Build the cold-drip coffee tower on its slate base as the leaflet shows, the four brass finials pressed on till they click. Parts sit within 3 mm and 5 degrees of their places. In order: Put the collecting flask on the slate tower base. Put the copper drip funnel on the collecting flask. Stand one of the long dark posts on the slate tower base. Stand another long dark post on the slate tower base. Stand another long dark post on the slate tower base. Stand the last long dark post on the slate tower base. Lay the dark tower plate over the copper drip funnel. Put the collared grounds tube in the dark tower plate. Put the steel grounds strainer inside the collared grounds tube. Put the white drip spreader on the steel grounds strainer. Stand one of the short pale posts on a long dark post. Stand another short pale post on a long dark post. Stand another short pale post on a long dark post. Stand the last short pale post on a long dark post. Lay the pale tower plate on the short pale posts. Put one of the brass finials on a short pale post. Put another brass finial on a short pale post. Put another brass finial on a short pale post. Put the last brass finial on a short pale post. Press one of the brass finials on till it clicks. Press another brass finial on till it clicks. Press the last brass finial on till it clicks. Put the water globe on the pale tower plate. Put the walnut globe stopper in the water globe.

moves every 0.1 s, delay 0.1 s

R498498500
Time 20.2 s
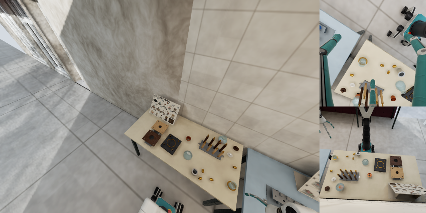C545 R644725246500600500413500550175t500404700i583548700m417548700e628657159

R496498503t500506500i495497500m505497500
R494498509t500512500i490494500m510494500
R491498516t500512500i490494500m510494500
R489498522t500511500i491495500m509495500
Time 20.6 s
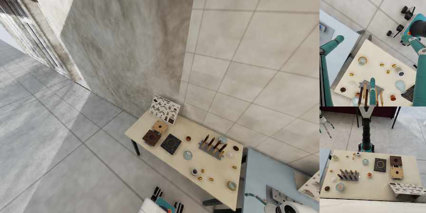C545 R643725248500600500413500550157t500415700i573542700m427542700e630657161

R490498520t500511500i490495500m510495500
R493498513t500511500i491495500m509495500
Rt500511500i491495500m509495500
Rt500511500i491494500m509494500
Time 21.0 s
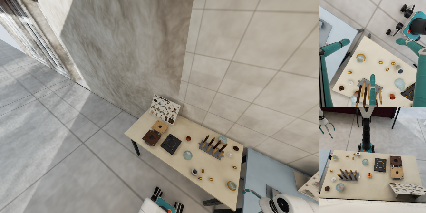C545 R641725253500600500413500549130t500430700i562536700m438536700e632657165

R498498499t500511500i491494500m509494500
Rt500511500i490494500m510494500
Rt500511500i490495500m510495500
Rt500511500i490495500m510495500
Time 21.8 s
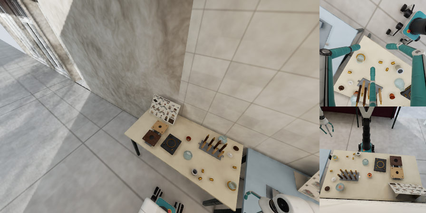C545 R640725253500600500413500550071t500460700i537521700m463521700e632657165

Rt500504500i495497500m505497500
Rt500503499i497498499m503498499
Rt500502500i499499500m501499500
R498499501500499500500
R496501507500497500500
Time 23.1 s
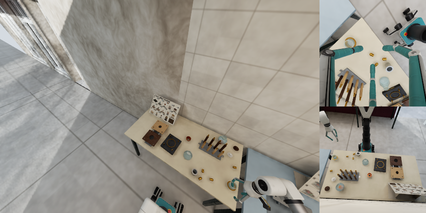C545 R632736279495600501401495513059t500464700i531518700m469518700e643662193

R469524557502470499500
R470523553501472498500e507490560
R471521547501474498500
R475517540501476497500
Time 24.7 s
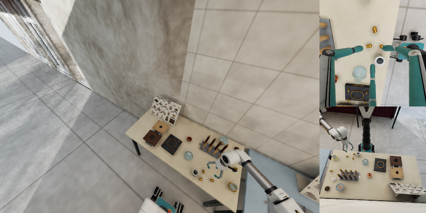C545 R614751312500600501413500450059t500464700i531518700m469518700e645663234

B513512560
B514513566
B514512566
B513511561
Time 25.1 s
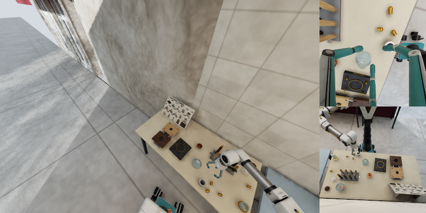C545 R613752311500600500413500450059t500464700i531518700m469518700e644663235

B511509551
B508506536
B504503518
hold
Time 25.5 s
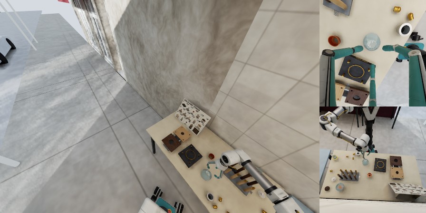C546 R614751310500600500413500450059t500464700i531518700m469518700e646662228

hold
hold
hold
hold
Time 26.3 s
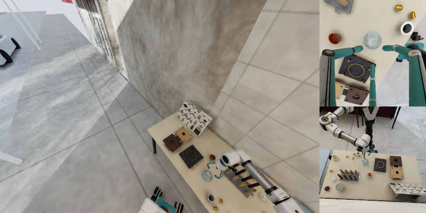C545 R614752311500600500413500450059t500464700i531518700m469518700e645663229

R498504500e500518496
R498513500e500535494
R499524499e499550493
R500530499e498553494
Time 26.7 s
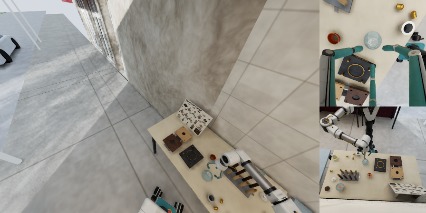C545 R614752311500600500413500450059t500464700i531518700m469518700e645668228

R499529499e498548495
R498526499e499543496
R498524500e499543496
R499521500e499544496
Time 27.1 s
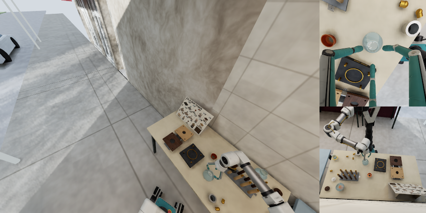C545 R613753309500600500413500450059t500464700i531518700m469518700e644675226

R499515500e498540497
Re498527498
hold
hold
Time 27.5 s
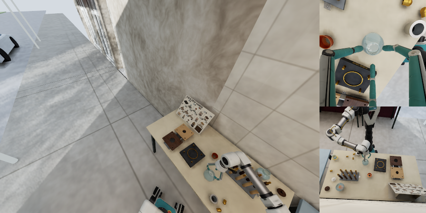C545 R613751308500600500413500450059t500464700i531518700m469518700e642679224

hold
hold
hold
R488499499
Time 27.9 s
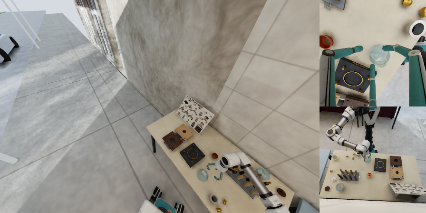C545 R613752308500600500413500450059t500464700i531518700m469518700e642680225

R477500499
R463503499
R457506500
R464512500
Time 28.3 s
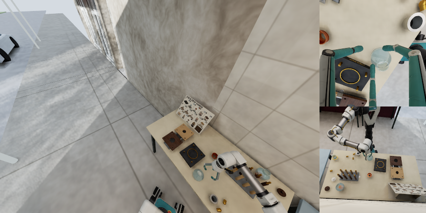C545 R603753308500600500413500450059t500464700i531518700m469518700e641682228

R478517499
R491514499
R497507499
hold
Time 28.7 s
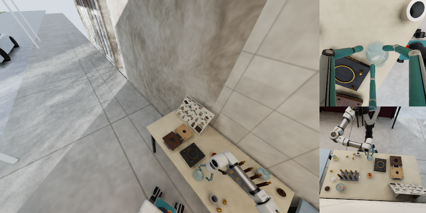C545 R598758308500600500413500450059t500464700i531518700m469518700e640684230

hold
hold
R492495500
R484491500
R474488501
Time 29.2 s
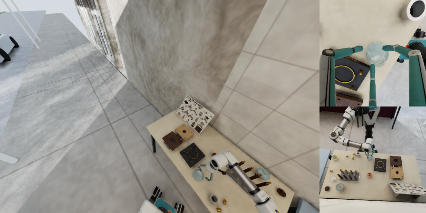C545 R596757308500600500413500450059t500464700i531518700m469518700e640685231

R470489501
R476498501
R486507500
R494509499
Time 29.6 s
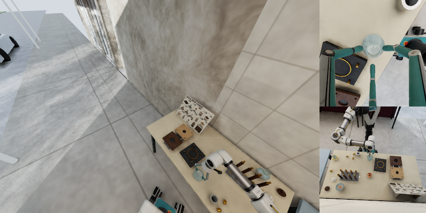C545 R588756308500600500413500450059t500464700i531518700m469518700e639686236

R498505499
hold
hold
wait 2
R500505500
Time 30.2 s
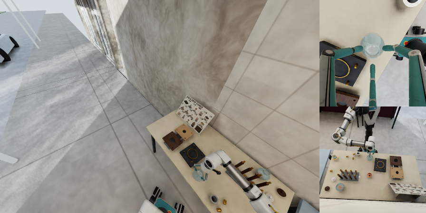C545 R588758308500600500413500450059t500464700i531518700m469518700e639687235

R500511500500500499500
R500516499
R499515499
R499510499
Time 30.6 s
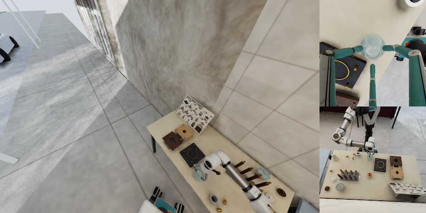C545 R588762308500600500413500450059t500464700i531518700m469518700e638689235

hold
hold
R498499500
hold
Rt500503500i497499500m503499500
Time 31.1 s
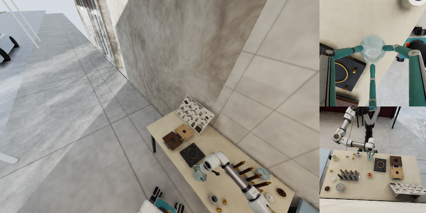C545 R588764308501600500413501450059t500464700i531518700m469518700e638689235

Rt500509500i492496500m508496500
Rt500503499i497498499m503498499
Rt500509498i489493497m511493497
Rt500504500i497498500m503498500
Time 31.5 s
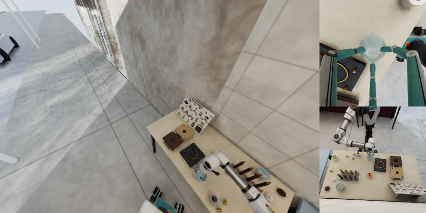C545 R588764308501600500413501450045t500471699i525514699m475514699e638689235

Ri497499501m503499501
Rt500504499i493497499m506497499
Rt500512496i483491495m516491495
R499497499t500517494i477487491m522487491
R499485500t500517495m522487492
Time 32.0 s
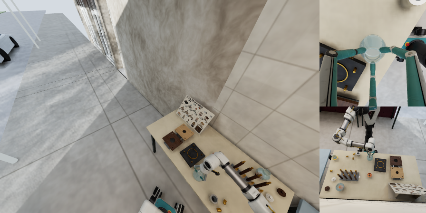C545 R588764308501600500413500450040t500474698i523513699m478513699e638689235

R499471501i478487492
R498455508i478486492m522487492
R497447517
R496452535
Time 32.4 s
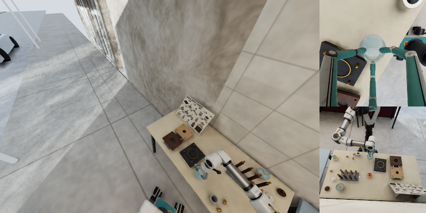C545 R588752310501600500413501450039t500474698i522513699m478513699e638685238

R494464552
R493478563
R493487568
R493493569
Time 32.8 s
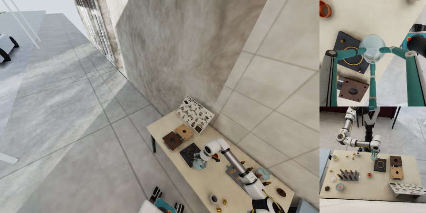C545 R586743330500600499413500450039t500474698i522513699m478513699e632682255

R493498568
R494509561
R495521551
R497530532
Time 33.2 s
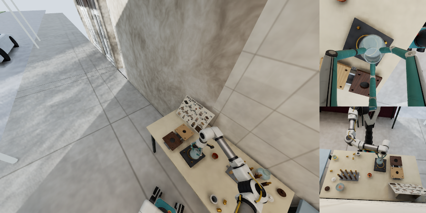C545 R585746351500600499413499450039t500474698i522513699m478513699e622681271

R498532515
R499523503
R499511499
hold
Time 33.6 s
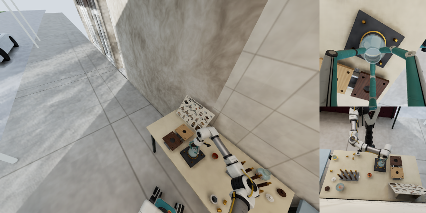C545 R585755355500600500413500450039t500474698i522513699m478513699e619684273

hold
hold
R499498499
R500499497
R501499495500500501500
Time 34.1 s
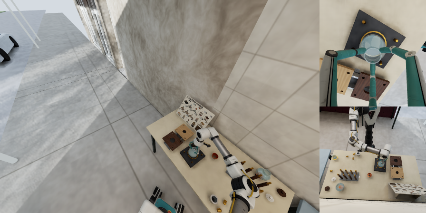C545 R585755355500600500413500450039t500474698i522513699m478513699e619685273

R501500495
R500502497
R499504498
R498505499
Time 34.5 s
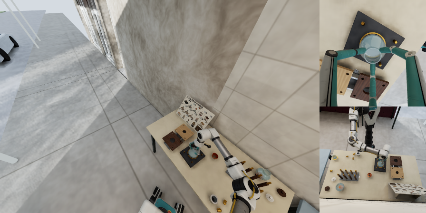C545 R585756354499600500413500450039t500474698i522513699m478513699e620686271

R498505499
R499505500
R499505500
R499505500
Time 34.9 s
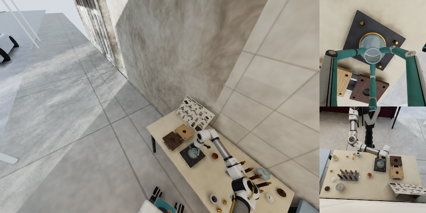C545 R585758354499600500413500450039t500474698i523513699m478513699e620686272

R499505499
R499498500
hold
hold
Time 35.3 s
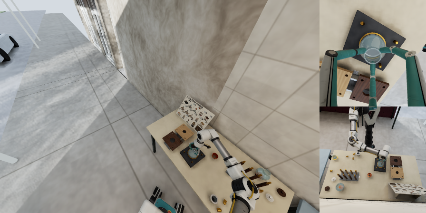C545 R585758354499600500413500450039t500474698i523513699m478513699e620686272

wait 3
R499500499t500508498i487492496m513493496
Rt500501500i499499500m501499500
Rt500499500i501500500m499500500
Rt500499500i501501500m499501500
R499499500t500498500i501501500m499501500
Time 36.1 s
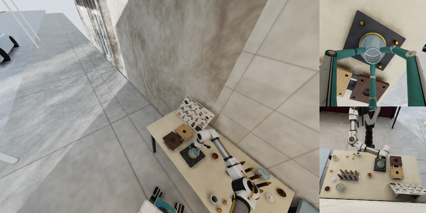C545 R586758354499600500413500450043t500472698i524514699m476514699e620686272

R498496500t500498500i502501500m498501500
R498486500t500492500i507504500m492504500
R501477499t500490500i509505500m491505500
R514474498t500492501
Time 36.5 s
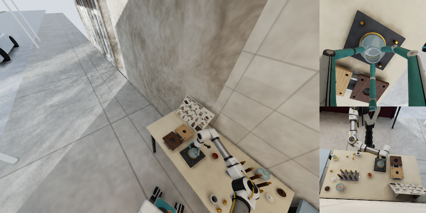C545 R586755354500600500413500450058t500464698i530518699m469518699e620685272

R530478497t500496501
R546489496
R554499495
R558508494i501500501
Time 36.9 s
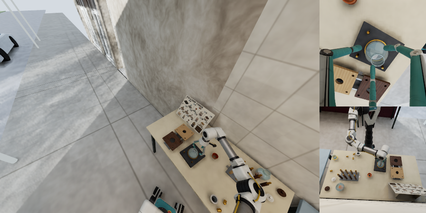C545 R599751353499600500413499450066t500460699i534520699m466519699e625682267

R559510495m499500501
R560512495
R559512495
R558514495
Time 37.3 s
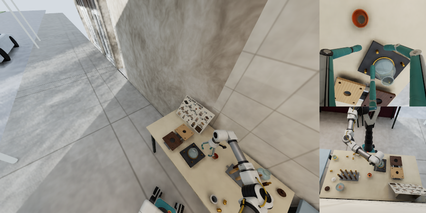C545 R620755351499600500413499450067t500460699i535520700m465520700e628681263

R556518495
R548526495
R537533496
R521535498
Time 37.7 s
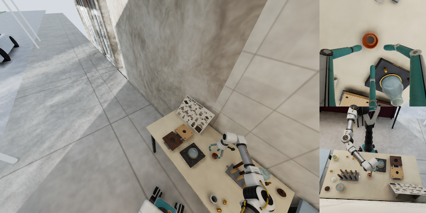C545 R637764350499600500413499450067t500460699i535520700m465520700e628683262

R509531499
R501520499
hold
hold
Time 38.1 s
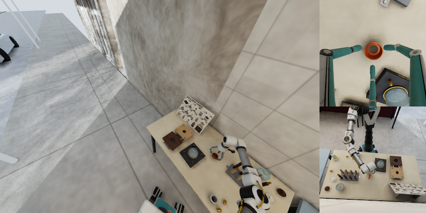C545 R640773350499600500413499450067t500460699i535520700m465520700e626686262

R498499499500500499500
hold
hold
R498503498
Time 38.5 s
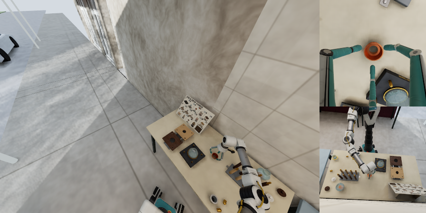C545 R640773350500600500413500450067t500460699i535520700m465520700e626686262

R498509497
R499514497500500499500
R499514498
R499509499
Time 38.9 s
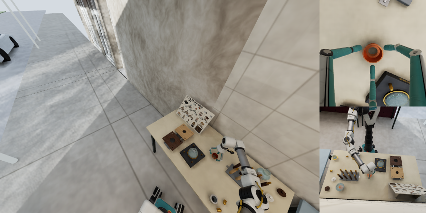C545 R640777349500600500413500450067t500460699i535520700m465520700e626688262

hold
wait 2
Rt500503500i497498500m503499500
Rt500508500i492496500m508496500
Rt500502500i497498499m503498499
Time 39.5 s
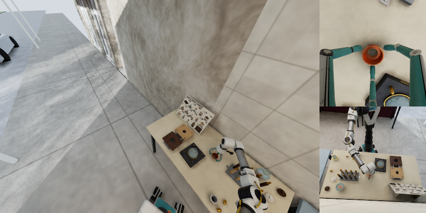C545 R640779349501600500413500450064t500462699i533519700m467519700e626689262

Rt500507499i491495498m509495498
Rt500504500i497498500m503498500
Ri497498500m503498500
Rt500502500i497498500m503498500
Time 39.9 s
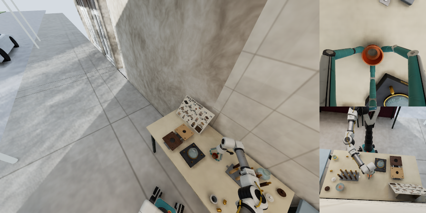C545 R640779349501600500413501450051t500468700i528516700m472516699e626689262

R498498499t500507498i490494497m510495497
Rt500511497i484491496m515492496
Rt500512497m515491496
R499495499
R499485499t500510498i485492496
